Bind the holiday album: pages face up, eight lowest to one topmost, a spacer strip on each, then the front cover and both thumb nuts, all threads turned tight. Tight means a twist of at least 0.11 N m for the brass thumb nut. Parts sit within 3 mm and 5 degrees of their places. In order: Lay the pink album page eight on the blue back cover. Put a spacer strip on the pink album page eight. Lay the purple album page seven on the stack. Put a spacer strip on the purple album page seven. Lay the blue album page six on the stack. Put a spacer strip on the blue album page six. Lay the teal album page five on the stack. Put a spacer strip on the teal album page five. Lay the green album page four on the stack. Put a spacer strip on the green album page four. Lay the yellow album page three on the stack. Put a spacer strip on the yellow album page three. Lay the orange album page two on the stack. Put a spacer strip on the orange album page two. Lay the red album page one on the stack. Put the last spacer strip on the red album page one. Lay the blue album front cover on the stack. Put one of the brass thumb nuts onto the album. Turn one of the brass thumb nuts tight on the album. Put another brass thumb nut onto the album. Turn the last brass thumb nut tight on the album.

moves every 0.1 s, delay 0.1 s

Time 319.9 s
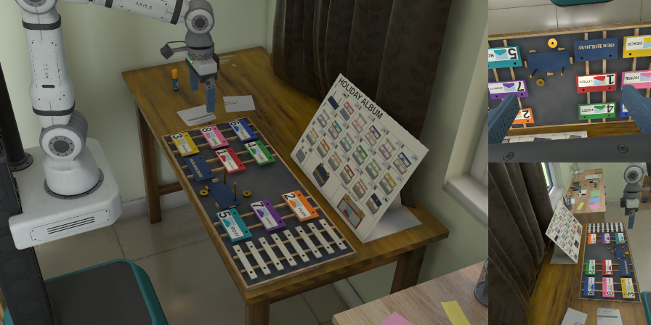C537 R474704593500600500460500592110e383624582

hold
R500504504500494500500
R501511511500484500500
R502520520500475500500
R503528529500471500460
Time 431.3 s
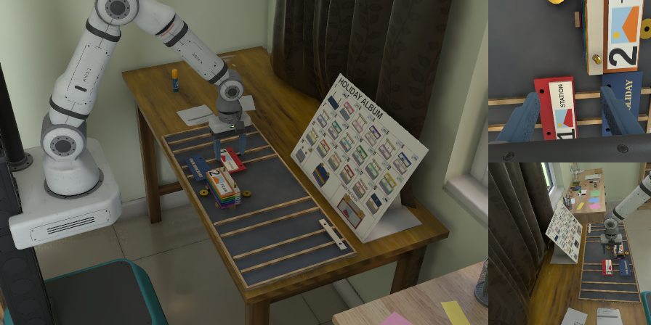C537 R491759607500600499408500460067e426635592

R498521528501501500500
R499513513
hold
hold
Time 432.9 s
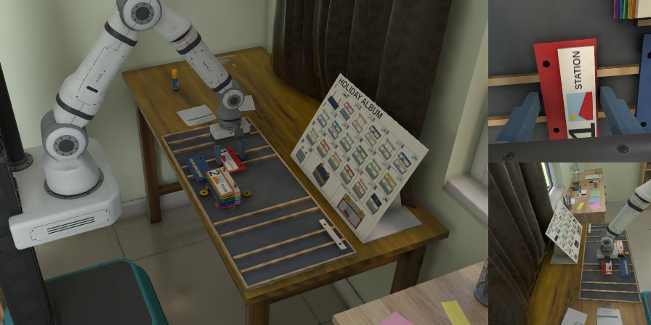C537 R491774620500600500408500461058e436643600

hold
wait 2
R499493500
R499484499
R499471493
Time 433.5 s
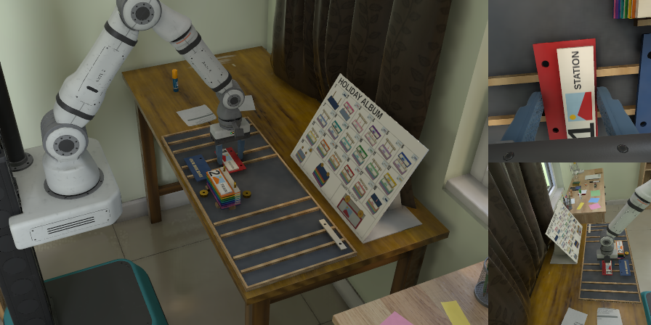C537 R491773620500600500408500461057e434641600

R499462485
R498458473
R496462463
R496475453
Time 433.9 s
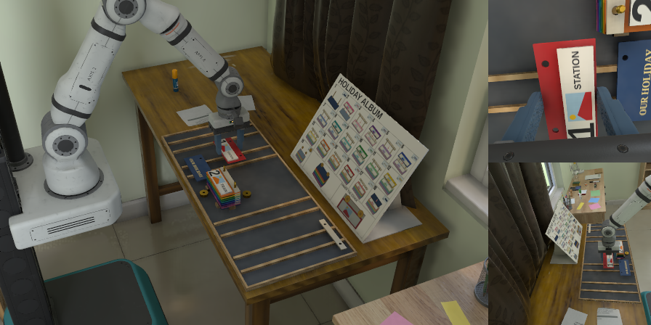C537 R490758612500600501408500461057e424634593

R496488447
R496501445
R496507447
R496509457
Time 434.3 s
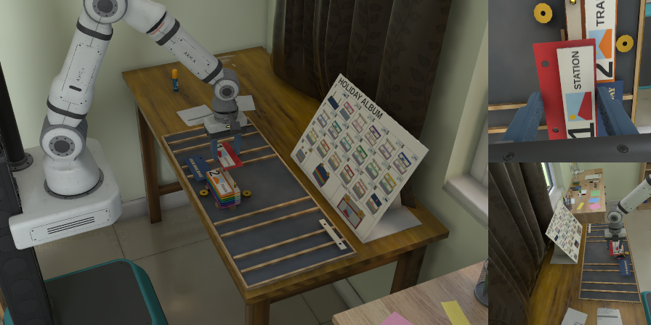C537 R488753594500600501408500461057e420632586

R497507470
R499503484
R500501494
hold
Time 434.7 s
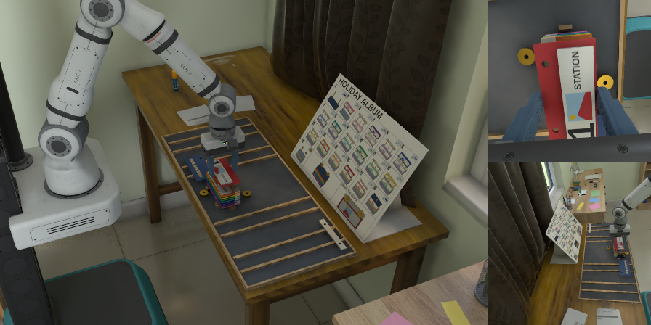C537 R487756581500600500408500461057e420632581

hold
R500502501
R500505501
R499507501
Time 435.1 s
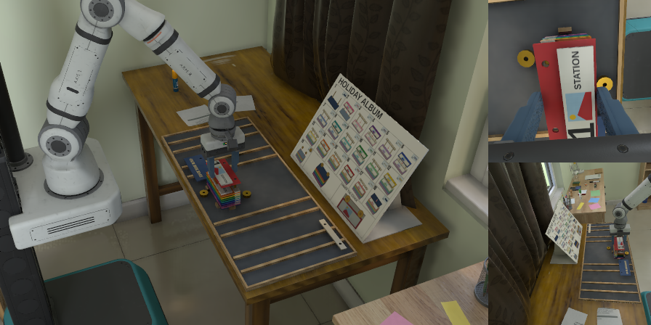C537 R487757581500600500408500461057e421632581

R499509500
R500511500
R500513500
R500510500
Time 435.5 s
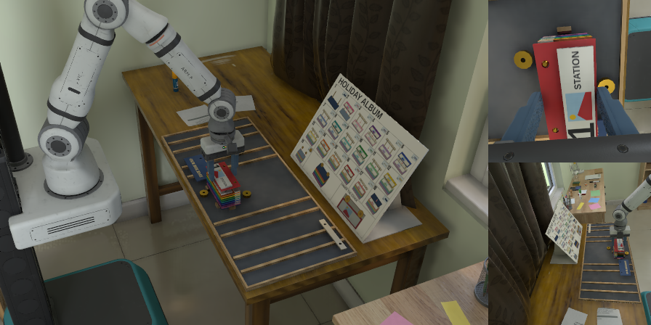C537 R487761581500600500408500461057e424634581

R500505500500500500510
R500502500500500500508
hold
R500500500
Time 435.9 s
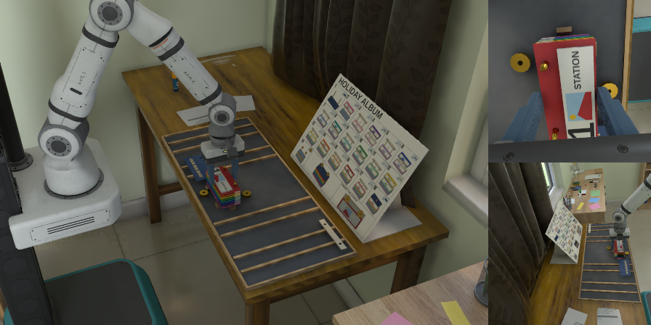C537 R487763581500600500408500461065e425634581

hold
hold
R500493500
R502486499500500500460
R514481492500500500460
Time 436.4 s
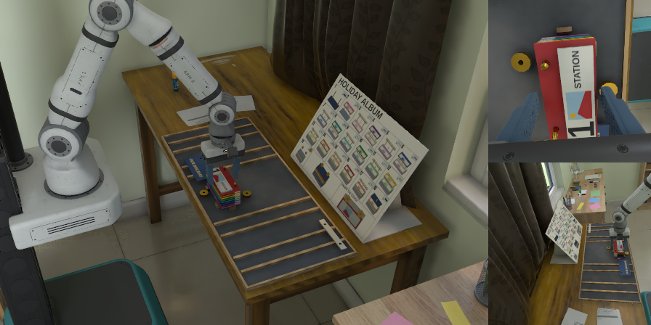C537 R487760581500600500408500461056e424634581

R529482484500500500466
R543490476
R549499473
R552506471
